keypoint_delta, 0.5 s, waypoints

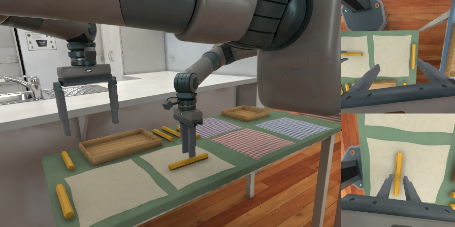R 50 362 807, 1 100 0, -46 1 89, 36. L -230 186 629, 0 100 0, -77 0 -64, 128. Base. Camera 413, -1 25 97, 100 5 0

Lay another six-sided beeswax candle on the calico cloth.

R505488627467500488533500509 L500500500500500500500500500
